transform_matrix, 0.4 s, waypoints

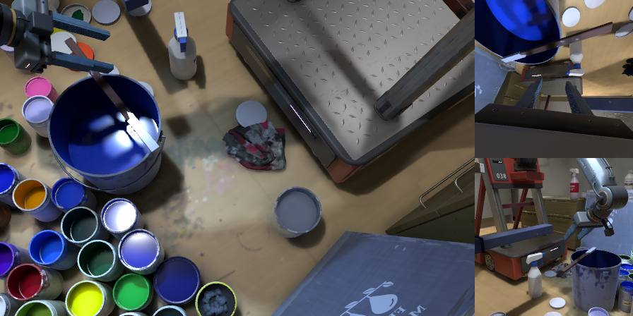R 638 -193 348, -70 28 -65, -41 -91 6, 61. Camera 739 322 1172, -23 -22 -95, -83 56 7
matrix: 0.577 -0.413 -0.705 0.638 -0.311 -0.909 0.278 -0.193 -0.755 0.059 -0.653 0.348; gripper: 0.061

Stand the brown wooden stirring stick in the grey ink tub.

matrix: 0.353 -0.826 -0.440 0.660 -0.560 -0.563 0.607 -0.239 -0.749 0.032 -0.662 0.329
